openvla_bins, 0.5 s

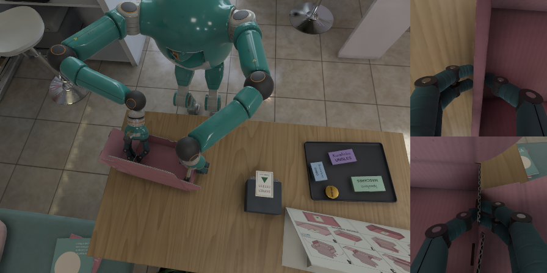R -268 85 893, -11 89 43, -99 -15 8, 0, tips 0 -7 146, 12 8 148, -12 7 146. L -38 120 878, 6 36 93, -96 -23 15, 12, tips 0 14 143, 12 -14 144, -12 -14 144. Base. Camera 891, -5 -37 -93

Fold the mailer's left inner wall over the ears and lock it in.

128 128 128 128 128 128 0 128 128 128 128 128 128 128 128 128 128 128 128 128 128 128 63 128 134 130 128 124 130 128 123 130 128 128 128
